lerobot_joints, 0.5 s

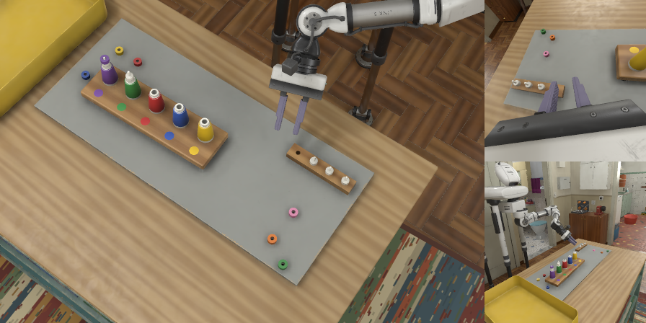R joints -61 98 96 136 139 71 -87, 738 -41 93, 75 -2 -66, -2 -100 1, 28. Torso joints 597. Camera 1439 16 1319, -44 -10 -90, -24 97 1
{"j1.pos": -61.4, "j2.pos": 97.6, "j3.pos": 96.2, "j4.pos": 136.5, "j5.pos": 139.0, "j6.pos": 70.7, "j7.pos": -86.7, "grip.pos": 26, "t1.pos": 596.6}

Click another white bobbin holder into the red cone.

{"j1.pos": -68.6, "j2.pos": 97.1, "j3.pos": 98.0, "j4.pos": 134.7, "j5.pos": 140.0, "j6.pos": 68.3, "j7.pos": -85.5, "grip.pos": 26, "t1.pos": 596.0}
